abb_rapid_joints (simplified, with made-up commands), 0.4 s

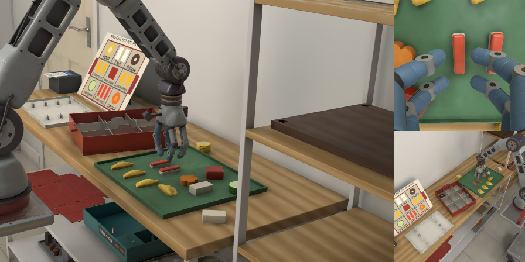R joints 1 28 113 0 40 -90, 804 -9 67, 0 0 -100, 1 100 0, 28, tips 18 -22 146, 18 21 146, -18 21 146, -18 -21 146. Torso joints 345. Base. Camera -50 -1326 657, 55 77 -31, 82 -57 4
MoveAbsJ [0.9,27.6,113.0,-0.2,39.5,-90.2], v10, fine, tool0;
g_MoveTo 27.6;
Set_thumb [18.4,-22.3,146.3];
Set_index [18.4,21.2,146.0];
Set_middle [-18.4,20.9,146.0];
Set_ring [-18.4,-20.9,145.9];
Set_torso [345.4];
Set_base [0.0,0.0,0.0];

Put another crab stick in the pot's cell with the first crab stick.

MoveAbsJ [0.9,30.9,113.9,-0.3,35.1,-90.2], v100, fine, tool0;
g_MoveTo 29.0;
Set_thumb [18.4,-22.2,146.5];
Set_index [18.4,22.8,146.3];
Set_middle [-18.4,22.2,146.1];
Set_ring [-18.4,-22.4,146.0];
Set_base [0.0,0.2,0.0];
